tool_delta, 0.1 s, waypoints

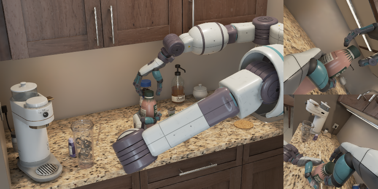R 9 626 1660, 0 100 0, -99 0 15, 60, tips 21 18 153, 30 98 155, 6 99 154. L 32 751 1677, 72 -2 69, 69 0 -72, 40, tips 23 -30 151, 30 -96 152, 7 -86 152. Camera 867, -2 36 93, 100 4 0

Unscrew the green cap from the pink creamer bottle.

R501500499500499532501t500500500i500500500m500500500 L499495500527500500484t504467490i499525496m500505498
